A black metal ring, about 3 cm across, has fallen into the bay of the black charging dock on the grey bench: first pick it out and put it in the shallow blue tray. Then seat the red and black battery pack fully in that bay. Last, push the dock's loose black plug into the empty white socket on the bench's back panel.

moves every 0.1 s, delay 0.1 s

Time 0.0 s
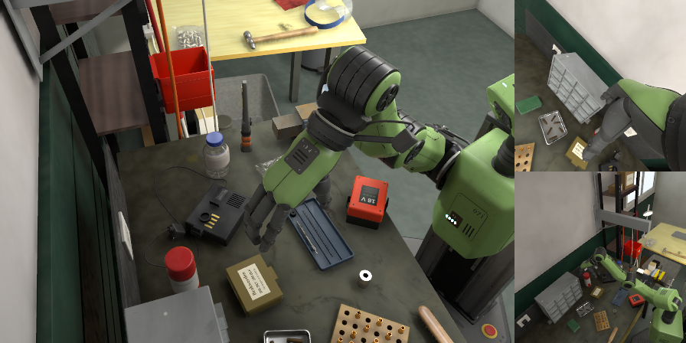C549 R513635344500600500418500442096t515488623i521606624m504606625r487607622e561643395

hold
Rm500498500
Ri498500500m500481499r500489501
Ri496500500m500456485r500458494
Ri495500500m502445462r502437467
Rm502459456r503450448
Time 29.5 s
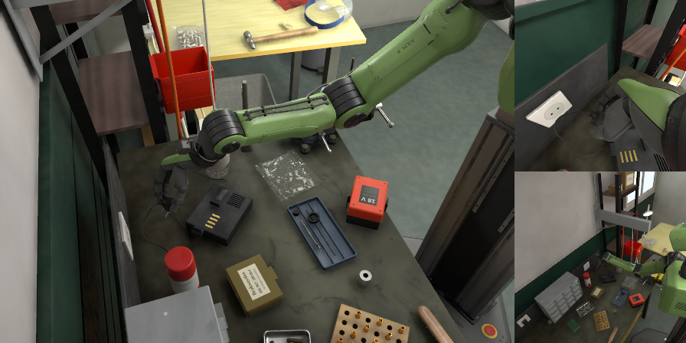C549 R452694398474581448437527573027t515525624i523567625m506567625r490543556e548659437

R507500496501505489500
R511500494501507486500
R514500492501507484500
R518500491502507483500
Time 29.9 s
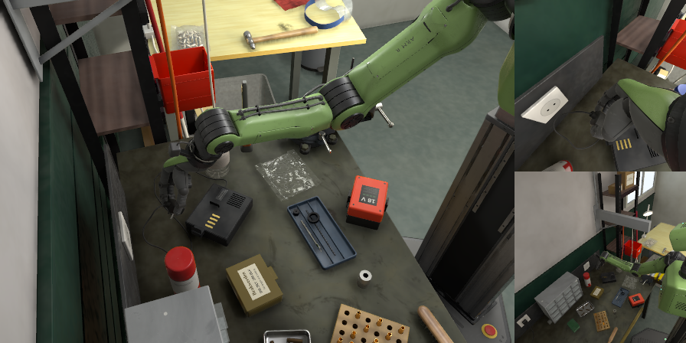C549 R455694397483585450447535577027t515525624i523567625m506567625r490543556e545656432

R520500491502508483500
R523500490502508483500
R525500489502507483500
R528500488503507483500
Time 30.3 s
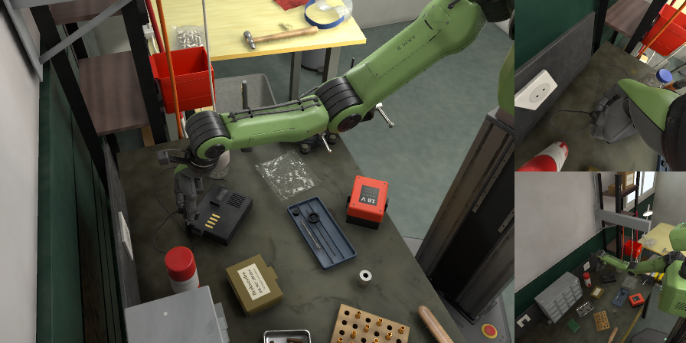C549 R464695393498588453465544583027t515525624i523567625m506567625r490543556e542651425

R532500488504507483500
R535501490504508485500
R536504491504507487500m500489496
R532514494504504489500
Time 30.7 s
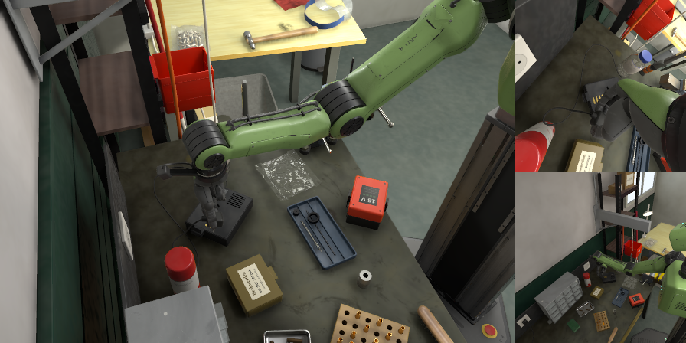C549 R478695388514589457485545588027t515525624i523567625m506567625r490543556e542648419

R525523498503501491500
R517524505505502489500
R512519511507505487500
R512514511508505485500
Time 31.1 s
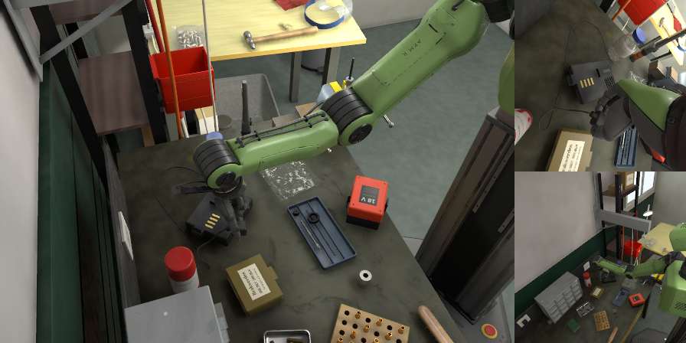C549 R489703388526588461496541591027t515524624i523567625m506566625r490543556e544651417

R517512509507504483500t500515496i499493498m500490496
R522510510507503483500t500513498i499494499m500491497
R525511513507503484500t500515496i499493498m500490496
R526512515507503486500t500513497i499494499m500491497
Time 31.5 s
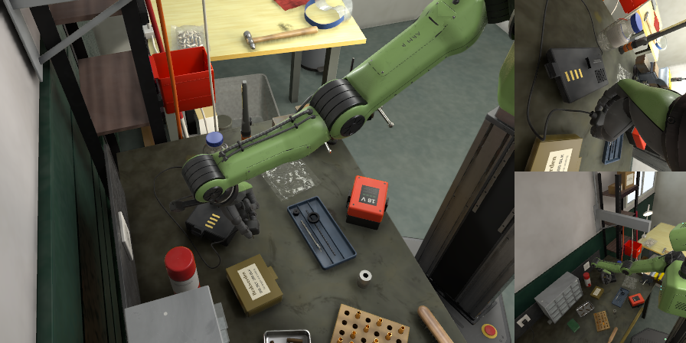C549 R496708392544584468510531595027t515524624i523567625m506566625r490543556e539642413

R523511515506502488500
R519508512504502491500i500495499m500492497
R512504507503501494500m499491496
R506501503t501515496i499493498m499490496
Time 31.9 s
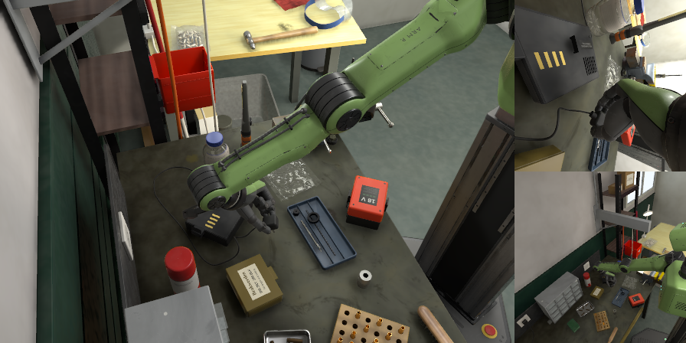C549 R506712398557578473518520596027t515524624i523567625m507567625r490543556e536637412

Rt501512497i499495498m499492496
R501500500m500492497
hold
R500501500
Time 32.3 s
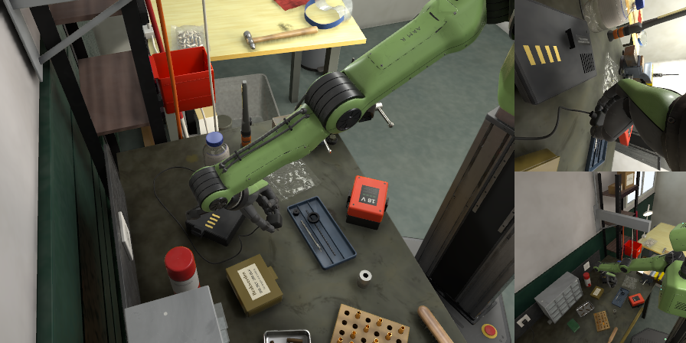C549 R508713399559577474519519596028t515524624i523567625m506566625r490543556e537637412

R500504500e497499498
R500511500e497507499
R500517500e499516499
R499517500e499518500
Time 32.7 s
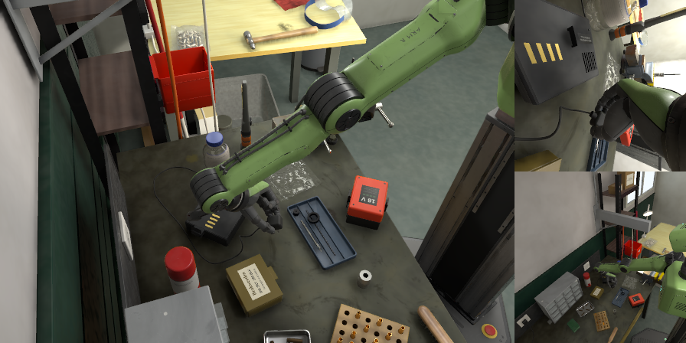C549 R508715399559577474519519596028t515524624i523567625m507566625r490543556e536638412

R499509499500500500500t500513497e499510500
Rt500515497i499494499m499491496
Rt501517496i499493499m499490496
Rt501518495i499492498m499489495
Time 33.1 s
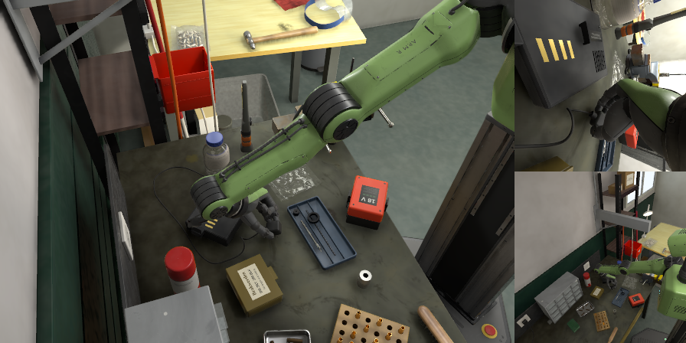C549 R508720399559577473519519596028t515524624i523567625m507566625r490543556e536643411

hold
Rt500516496m500490496
Rt500507499i500497500m500496499
Rt500499500i500501500m500501500
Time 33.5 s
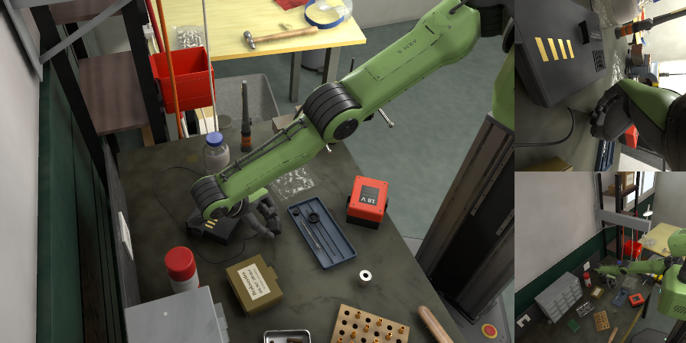C549 R508720399559577474519519596027t515524624i523567625m506566625r490543556e536643411

Rt500498500i500502500m500502500
Rt500497500i500503500m500503500
Rt500497500i500504500m500504500
Rt500492500i500510500m500510500r500499503
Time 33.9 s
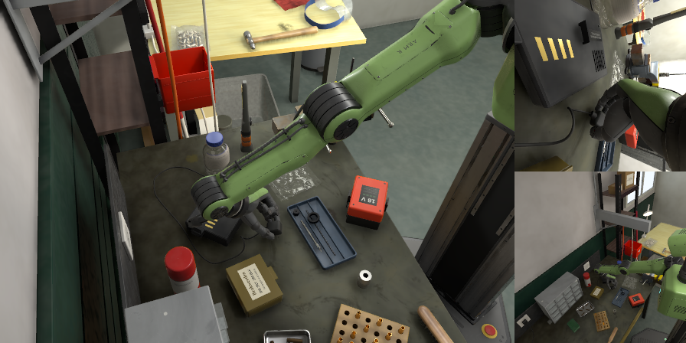C549 R508720399559577474519519596032t515522624i523569625m506569625r490543556e536643411

Rt500494500m500509500r500499505
Rr500499505
Rr500499505
Rt500499500m500501500r500499505
